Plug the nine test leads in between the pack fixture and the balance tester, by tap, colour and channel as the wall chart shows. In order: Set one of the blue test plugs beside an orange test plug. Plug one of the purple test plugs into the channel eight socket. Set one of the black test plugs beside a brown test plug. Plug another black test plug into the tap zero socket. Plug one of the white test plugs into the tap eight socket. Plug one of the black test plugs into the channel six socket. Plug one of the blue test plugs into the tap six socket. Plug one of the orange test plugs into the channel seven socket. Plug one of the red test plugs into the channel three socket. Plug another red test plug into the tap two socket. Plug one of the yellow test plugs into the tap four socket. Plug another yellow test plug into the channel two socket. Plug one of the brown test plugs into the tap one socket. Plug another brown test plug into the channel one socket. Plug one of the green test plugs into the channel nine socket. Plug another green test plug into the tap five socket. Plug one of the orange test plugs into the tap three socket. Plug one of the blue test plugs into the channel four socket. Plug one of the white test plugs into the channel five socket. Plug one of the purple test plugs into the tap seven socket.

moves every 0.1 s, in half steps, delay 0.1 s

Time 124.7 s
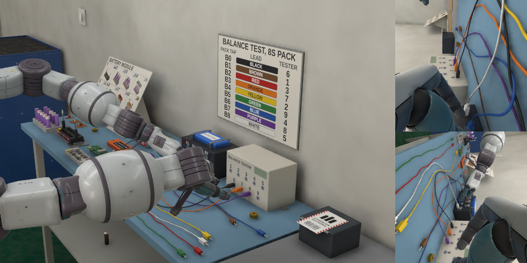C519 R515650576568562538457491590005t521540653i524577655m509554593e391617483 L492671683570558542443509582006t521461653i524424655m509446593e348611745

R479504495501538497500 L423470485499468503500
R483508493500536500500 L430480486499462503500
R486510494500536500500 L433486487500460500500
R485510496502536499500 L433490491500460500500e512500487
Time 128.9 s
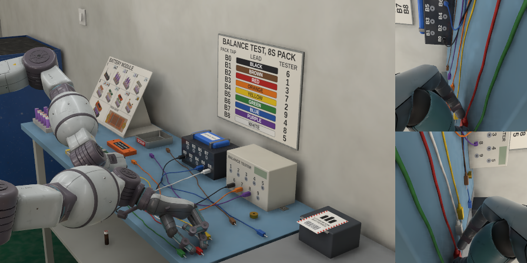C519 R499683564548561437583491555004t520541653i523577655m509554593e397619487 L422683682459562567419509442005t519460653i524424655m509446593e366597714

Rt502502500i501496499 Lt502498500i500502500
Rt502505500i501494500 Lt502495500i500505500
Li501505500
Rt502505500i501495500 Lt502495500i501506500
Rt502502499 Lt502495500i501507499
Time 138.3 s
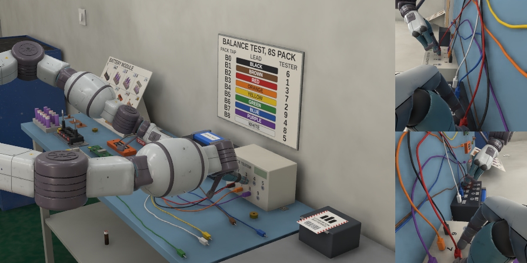C519 R533667636563560548445492583007t520539653i524578655m509555581e425619525 L490678703569562539445509583006t520460653i523423655m509444581e345597746

Rm500499508 Lm500500502
R497498499 L497498499m500501502
R493490495m499501505 L488488495
R483478484 L475474490500498500500
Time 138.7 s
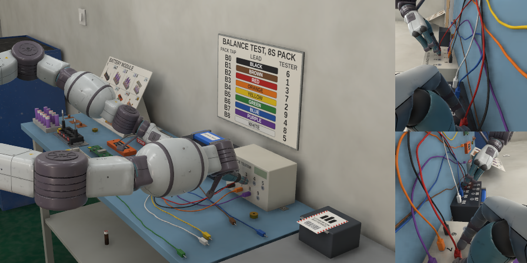C519 R532666636563561548445492583006t521539653i524577655m509554590e425619524 L488676702569562539445509583006t521460653i524423655m509444584e344596747

R468466467502502499500m500500503 L452458484500494500500m500500503
R459460453502508499500m500500502 L437452482500486500500i500501500
R461468453500518500500 L439460481500474500500m500500503e477466512
R468480458500526500500 L448474486500466500500m500500503e492470497
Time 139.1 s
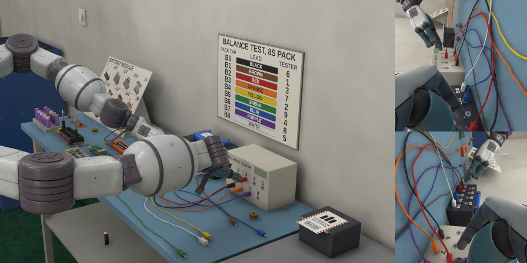C519 R525659628567560544451492587006t521539653i524577655m508554592e418615512 L477668699565561546437509577006t521460653i524423655m509444587e338589751

R472494462501530502500 L454488489501462502500
R475496463501530502500 L459490494501462502500m500500503
R476496465500530500500 L459490494501462502500
R477498467500530500500 L459490494503462501500m500500502
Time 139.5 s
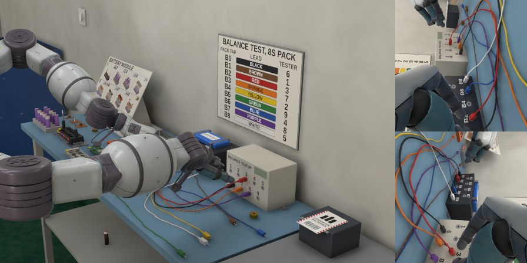C519 R520658619575561528471492595006t521539653i524577655m508554592e409612501 L467665698550562561419509557006t521460653i524424655m509445591e339586749

R479500470502528499500 L464494495503464501500m500501502e525488470
R482502473502526499500 L469496495501466502500e525490470
R483504475501526502500 L471498496500466500500e522504478
R484504477501526502500 L471500496500466500500e523522484
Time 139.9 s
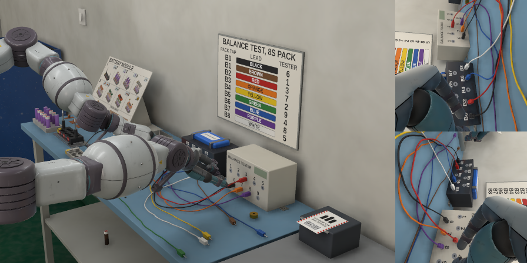C519 R515658612579561511493491599006t521539653i524577655m508554592e404611495 L458664698532562572406510533005t521460653i524424655m509445593e343585744

R485504474500526500500 L470502499501466502500e527530482
R484506472500528500500 L469500500503464501500e530520474
R486508471500532500500 L469502500503460501500e530506467
R488508470500532500500e493506490 L470502497501460502500
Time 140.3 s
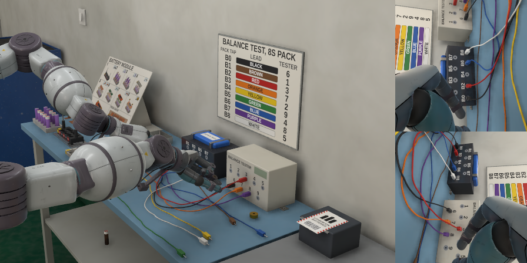C519 R512659605579561494515491599006t521539653i524577655m508554592e401613491 L451664698511562578401509507005t521460653i524424655m509445593e348589740

R487506473500532500500e496500493 L470502499501460502500
R487508473500532500500 L470502502503460501500
R487512473500532500500 L470506504503460501500e528508466
R489512474497532499500 L472506503501462502500e528502462
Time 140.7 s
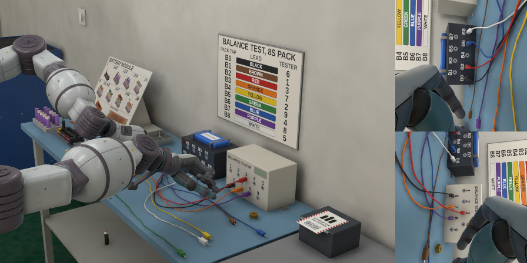C519 R510661599576561478534491594006t521539653i524577655m508554592e400614490 L444665699492562578402509483005t521460653i524424655m509445593e353590734

R489514474497532499500 L472508503501460502500e525504465
R490514476500530500500 L474508502501460502500e525514470
R491512478500530500500 L475508504501460502500e524512468
R492514479500532500500 L475510504501462502500e522500464
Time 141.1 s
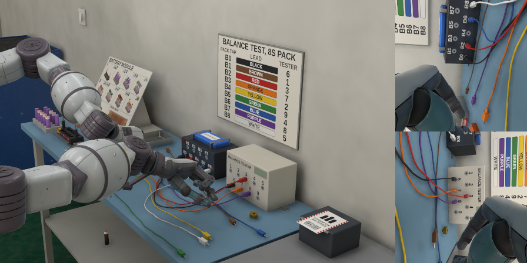C519 R507664592568561460556491582006t521539653i524577655m508554592e401613492 L436666699468562572412509453005t521460653i524424655m509445593e358591728

R493520477498532501500 L476514505501462502500e521490461
R496520478498532501500 L479512506501460502500e520494463
R496520479498532501500 L481514507501460502500e521504465
R496520482498532501500 L482516509501462502500e518496464
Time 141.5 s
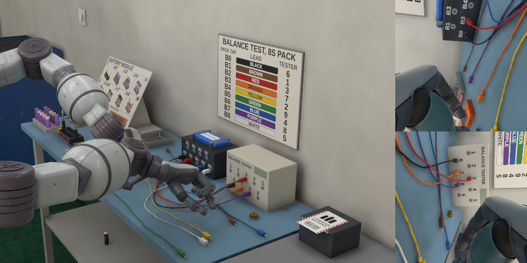C519 R506668587557561445574491567006t521539653i524577655m508554592e406612496 L431669700449562560429508431005t521460653i524424655m509445593e361590721

R496524484498530501500 L484518508500464500500e518488460
R501522488498528501500 L489516505500466500500e515482459
R503522492498522501500 L494516505500474500500e513494469
R501522497 L497518504500486500500e506502486
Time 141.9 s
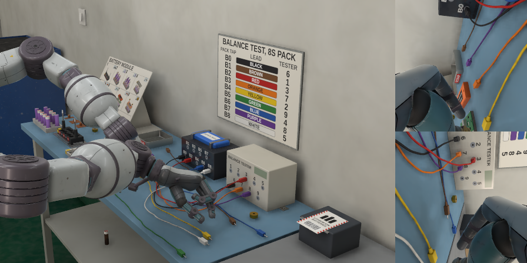C519 R505672584547561437584491554006t521539653i524577655m508554592e411611503 L428672701438562549444509418005t521460653i524424655m509445593e364588713

R499520498498504501500 L497518504
L501504502
R499504498 L497504499500500500500
hold
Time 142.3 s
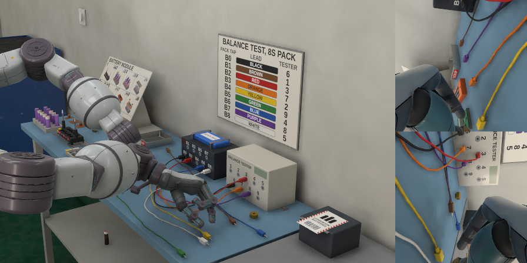C519 R505674584546561435585492552006t521539653i524577655m508554592e412611504 L427674702437562547446509416005t521460653i524424655m509445593e365589713

hold
R497508517 L501512502
R494514532500502500500 L500526504
R496518527 L500534504
